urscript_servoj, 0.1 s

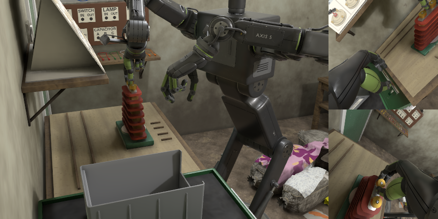R joints 122 1 -125 76 126 -108 173, 456 -86 219, 1 -2 -100, -43 -90 1, 18, tips 18 32 124, 25 65 126, 6 64 125, -10 43 56, -22 42 51. L joints 114 63 -98 112 95 -62 15, 475 217 254, -1 0 -100, -82 58 0, 35, tips 15 -22 125, 24 -72 125, 6 -72 125, -10 -40 66, -21 -39 60. Torso joints 465. Base. Camera 1092 957 630, -55 -73 -40, -80 60 -1
servoj([2.1242, 0.0222, -2.1792, 1.3292, 2.1981, -1.8766, 3.0271]) # right
rq_move(207) # right
set_thumb([0.018, 0.032, 0.124]) # right
set_index([0.025, 0.065, 0.126]) # right
set_middle([0.006, 0.064, 0.125]) # right
set_ring([-0.010, 0.043, 0.056]) # right
set_little([-0.022, 0.042, 0.051]) # right
servoj([1.9812, 1.1003, -1.7138, 1.9462, 1.6651, -1.0851, 0.2671]) # left
rq_move(163) # left
set_thumb([0.015, -0.022, 0.125]) # left
set_index([0.024, -0.072, 0.125]) # left
set_middle([0.006, -0.072, 0.125]) # left
set_ring([-0.010, -0.040, 0.066]) # left
set_little([-0.021, -0.039, 0.060]) # left
set_torso([0.465])
set_base([0.000, 0.000, 0.0000])

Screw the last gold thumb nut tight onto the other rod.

servoj([2.1231, 0.0190, -2.1746, 1.3280, 2.2046, -1.8796, 3.0219]) # right
rq_move(246) # right
set_thumb([0.017, 0.035, 0.123]) # right
set_index([0.024, 0.064, 0.125]) # right
set_middle([0.005, 0.062, 0.124]) # right
set_ring([-0.011, 0.043, 0.056]) # right
set_little([-0.021, 0.041, 0.051]) # right
servoj([1.9808, 1.1010, -1.7136, 1.9452, 1.6662, -1.0848, 0.2650]) # left
set_index([0.024, -0.071, 0.125]) # left
set_ring([-0.010, -0.041, 0.065]) # left
set_little([-0.022, -0.040, 0.059]) # left
set_base([0.000, 0.000, 0.0005])
